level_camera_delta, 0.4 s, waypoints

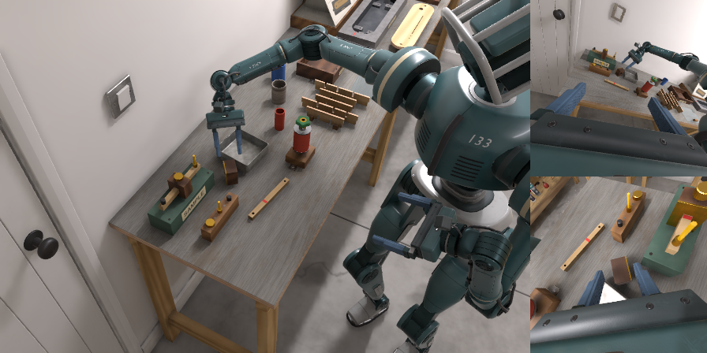R -102 1050 1015, 11 75 -65, -98 -1 -18, 52. L 280 855 626, -75 31 59, 56 -20 81, 110. Base. Camera 1149, 0 75 66, 100 -1 0

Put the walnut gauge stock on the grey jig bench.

R503550480500496499500 L500500500 B500500500
